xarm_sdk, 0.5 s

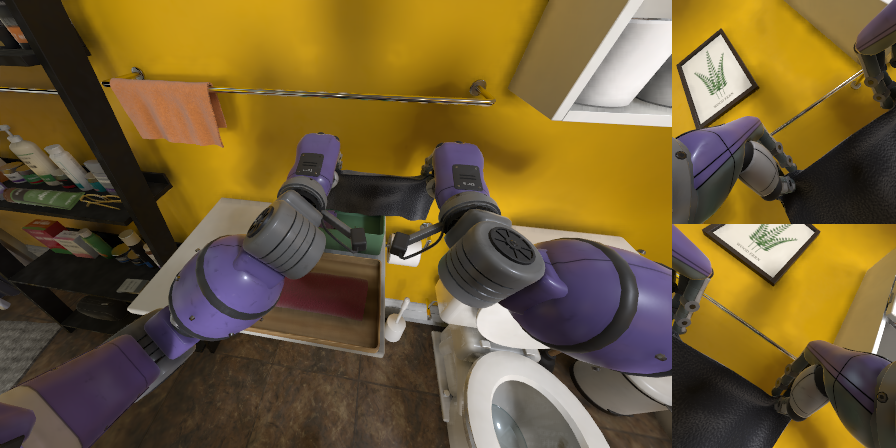R 549 -100 315, 81 0 -58, 58 0 81, 0, tips 13 35 124, 25 48 125, 5 50 127, -10 43 56. L 549 80 314, 81 0 -59, -59 0 -81, 3, tips 13 -29 125, 25 -46 124, 2 -48 125, -10 -43 56. Base. Head 9 45. Camera 174 13 534, 70 11 -70, 16 -99 0
right.set_servo_cartesian([548.8, -99.8, 315.3, 125.7, -0.1, 90.2])
right.set_gripper_position(0)
right.move_thumb(12.5, 34.6, 124.2)
right.move_index(24.5, 47.5, 124.6)
right.move_middle(4.9, 50.3, 126.5)
right.move_ring(-9.9, 42.9, 55.5)
left.set_servo_cartesian([548.7, 79.7, 314.4, -125.9, -0.1, -90.2])
left.set_gripper_position(24)
left.move_thumb(13.1, -29.3, 124.6)
left.move_index(24.9, -46.4, 124.4)
left.move_middle(2.1, -47.6, 125.2)
left.move_ring(-10.0, -42.8, 55.8)
base.move(0.0, 0.0, 0.0)
head.move(9.2, 44.6)

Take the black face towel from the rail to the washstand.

right.set_servo_cartesian([545.2, -74.6, 253.4, 131.3, -0.1, 90.1])
right.move_thumb(16.7, 53.4, 117.9)
right.move_index(20.8, 40.6, 121.7)
right.move_middle(5.0, 38.3, 119.8)
right.move_ring(-9.9, 43.0, 55.4)
left.set_servo_cartesian([544.5, 106.9, 252.4, -131.5, 0.2, -89.9])
left.set_gripper_position(4)
left.move_thumb(17.1, -52.3, 117.6)
left.move_index(20.7, -37.8, 121.0)
left.move_middle(5.2, -38.9, 120.3)
left.move_ring(-9.9, -42.6, 56.0)
base.move(0.0, 0.1, 0.0)
head.move(9.3, 44.6)
